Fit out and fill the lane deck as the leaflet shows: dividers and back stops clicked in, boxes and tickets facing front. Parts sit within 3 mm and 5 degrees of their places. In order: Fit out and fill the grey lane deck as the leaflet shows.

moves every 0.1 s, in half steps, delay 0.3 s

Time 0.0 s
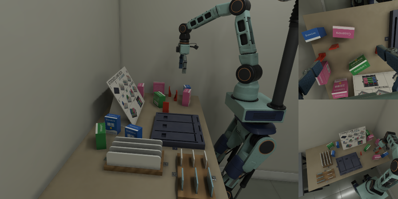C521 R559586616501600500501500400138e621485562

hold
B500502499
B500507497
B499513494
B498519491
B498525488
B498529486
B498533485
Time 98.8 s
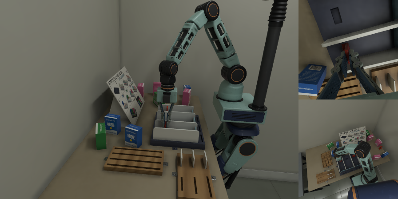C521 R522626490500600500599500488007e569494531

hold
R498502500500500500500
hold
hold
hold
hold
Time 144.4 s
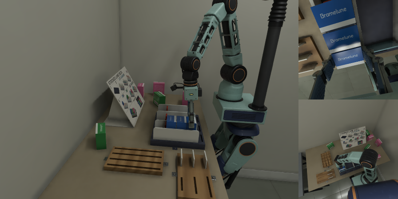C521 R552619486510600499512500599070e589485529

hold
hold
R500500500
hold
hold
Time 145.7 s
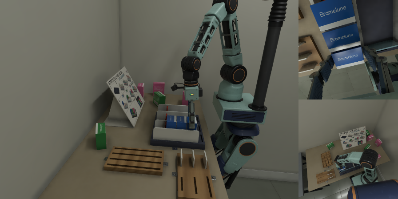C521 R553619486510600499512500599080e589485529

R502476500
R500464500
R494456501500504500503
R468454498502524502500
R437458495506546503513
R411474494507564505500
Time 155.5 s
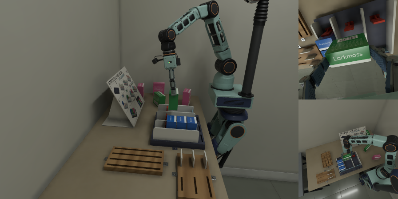C521 R532591516516598485512513599107e583490579

hold
hold
R500508500
R500516500
R500520500
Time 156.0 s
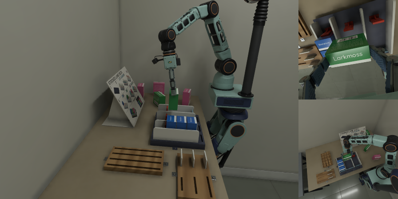C521 R532591516516598486511513599107e583490579

R500522500
R500524502
R500524502
R500522500
R500522500
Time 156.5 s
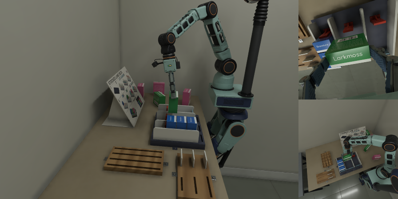C521 R532596516517598486511513599107e580491579

R500524500
R500524500
R500526500
R500530500
R500542500
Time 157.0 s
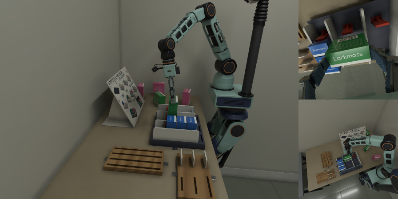C521 R532603516516598486511513599107e578493578

R500550500
R496552500
R494546503
R496534502
R498520500
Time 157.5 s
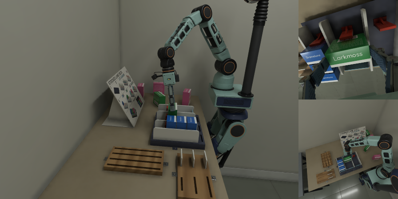C521 R532615516517598486511513599107e572497577

R500510500
R500504500
hold
hold
R500500500500500500500
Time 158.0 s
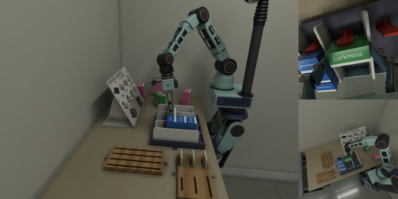C521 R531620516516598486511512599107e569499576

hold
hold
hold
R500500500500500500510
R500500500500500500503
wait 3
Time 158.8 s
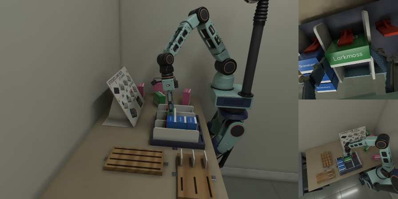C521 R531620516516598486511512599110e569499576

hold
R500488500
R500474502500502498500
R499460506500504498500
R498454516502512498503
R495456545506536497500
R491466576509560493505
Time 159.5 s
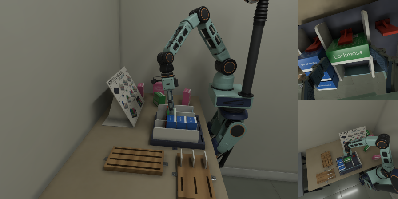C521 R531617516517598486513512598110e571497577

R487482596513574490500
R486496602513580490505
R488504602513580492500
R488508604513580492504
R486510604513582490500
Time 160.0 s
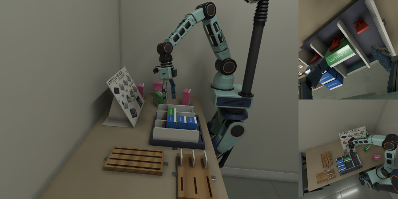C521 R529608534514598486558504582118e582490583

R486512604511582491504
R488512602511580493500
R486512604511582493500
R486512604509582493500
R486512604509582493500
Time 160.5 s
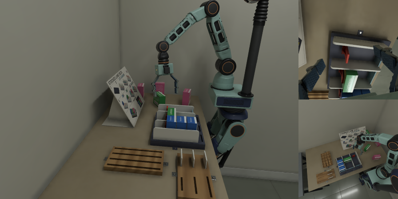C521 R526610562511598486598492517130e586488588

R488512604509580493500
R488512602507580493500
R487512596507578493500
R488512590507570495500
R490508572505556495500
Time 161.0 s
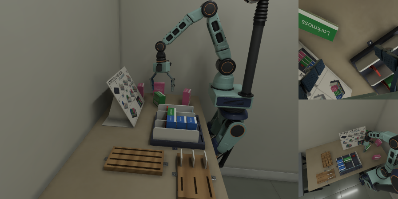C521 R522613591507599487581487443130e585488593

R494506551504540498500
R497504529504524500500
R499502512502510500500
hold
hold
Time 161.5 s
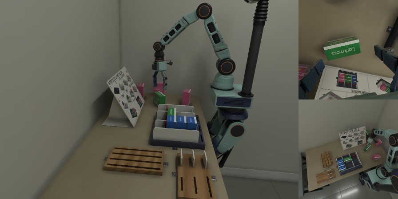C521 R520616610504599488539487409130e581490597

hold
R500510500
R500520500e485506496
R500536500
R500544498
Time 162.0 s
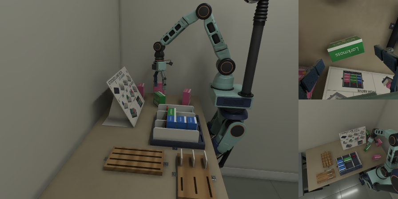C521 R520616611504599489537488408130e580491597

R500542500
R500532500
R500520500
R500510500
hold
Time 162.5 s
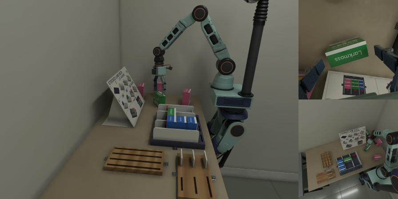C521 R520626611505599489537488408130e574494597

hold
R498500500500500500473
hold
R500500500
hold
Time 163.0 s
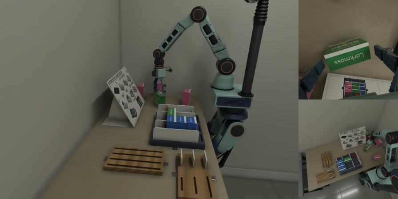C521 R520628611504599489537488408129e573495598

hold
hold
hold
hold
R500486500
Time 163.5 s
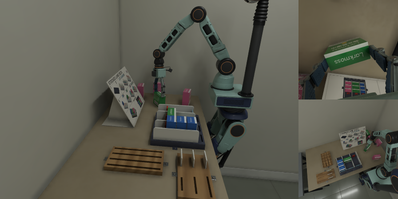C521 R520628611504599489537488408107e573495598

R502468496
R504440483500502500500
R508418467500504500500
R515416442500508500500
R521426419500512500500
R525442404500514500500
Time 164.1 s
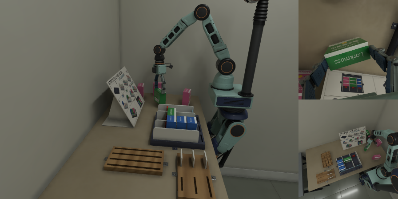C521 R521616607504599489535488407107e582490595

R526454398498514498500
R528462392498516498500
R528468390498516498500
R529472390498516500500
R528474392498516500500
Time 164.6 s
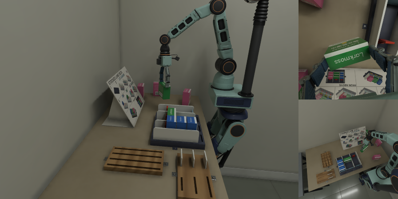C521 R527601582502599489523489403107e599483588

R524474395498516498500
R518474399498514498500
R520474397498514500500
R526474390498514500500
R531478390498516498500
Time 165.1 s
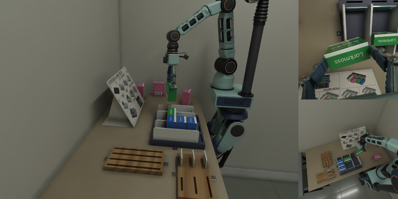C521 R534594553500599489508489401107e607481584

R534484391498516498500
R532496398496516500500
R528510408496514500500
R517526440498510500500
R506536469
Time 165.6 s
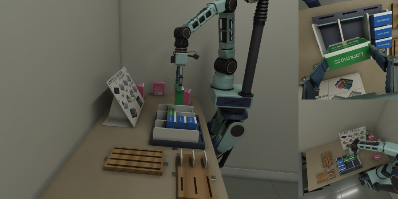C521 R542589523498599488493488401107e607482579

R503528490
R500512498
hold
hold
hold
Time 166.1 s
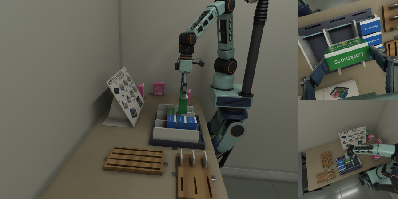C521 R545595514497599487489487401107e603483575

R500508500
R500516500
R500522500
R500526502
R500536500
R500548500
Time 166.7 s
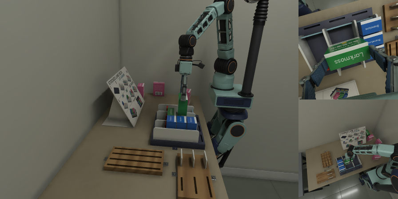C521 R545599514498599488489487401107e601484574

R500554500
R500556502
R498552502
R494546501
R494534501
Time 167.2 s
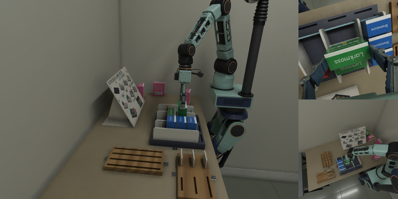C521 R544612514498599487489487401107e595486570

R498522500
R500512500
hold
hold
hold
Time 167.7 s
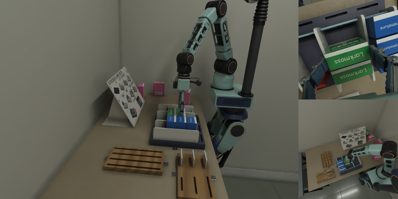C521 R544620514498599487489487401107e590489567

R500502500498502500510
hold
R500502500500500500500
hold
hold
R500500500500500500493
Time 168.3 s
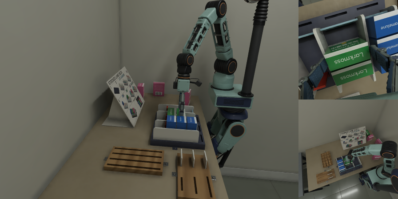C521 R544621514497599487488487402117e590489567

hold
hold
hold
hold
R500486500
R500472502
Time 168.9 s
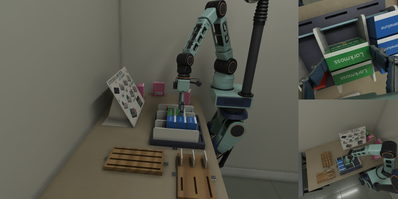C521 R544621514497599487489487401110e590489567

R501458506500498500500
R496450515500496500500
R485454546502486502500
R475464579503474506500
R468480602505468505500
